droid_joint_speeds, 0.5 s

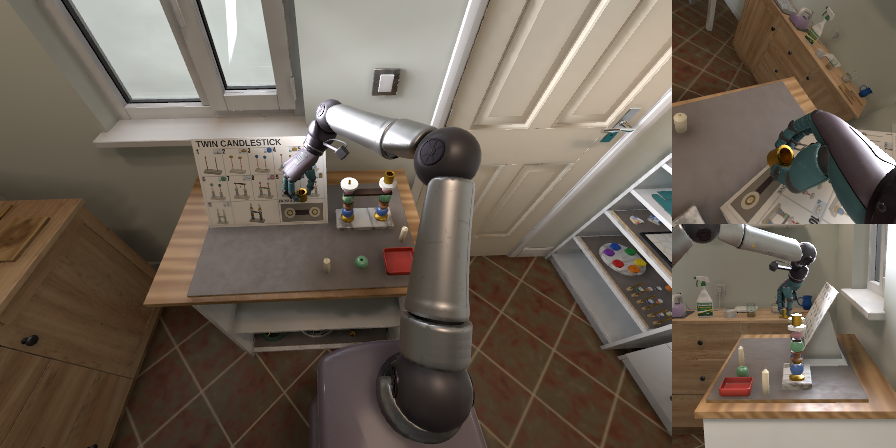R joints 11 55 45 62 1 77 -96, 575 210 199, -1 0 -100, -44 90 0, 22, tips 15 27 124, 24 64 125, 6 65 125, -10 43 56, -22 41 51. Torso joints 704. Base. Head -4 52. Camera 19 149 753, 62 -4 -78, -7 -100 0

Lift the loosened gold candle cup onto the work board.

[-0.36, 0.14, -0.13, 0.23, 0.03, -0.79, 0.44, 0.92, 0.000, 0.000, 0.000, 0.000, 0.000, 0.000, 0.000, 0.000, 0.000, 0.000, 0.000, 0.000, 0.000, 0.000, 0.000, 0.000, 0.000, 0.000, 0.000, 0.00, 0.00]
